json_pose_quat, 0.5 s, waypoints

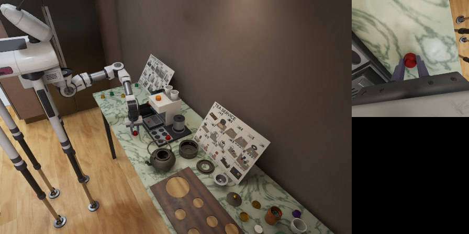R 542 -341 21, 0 0 -100, -96 28 0, 29. Base. Camera 184 -1313 964, 46 64 -62, 83 -55 4
{"arm": {"position": [0.542, -0.341, 0.021], "rotation": [0.001, 0.599, -0.801, 0.002], "gripper": 0.029}, "base": [0.000, 0.000, 0.000]}

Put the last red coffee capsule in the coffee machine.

{"arm": {"position": [0.555, -0.354, 0.053], "gripper": 0.023}}
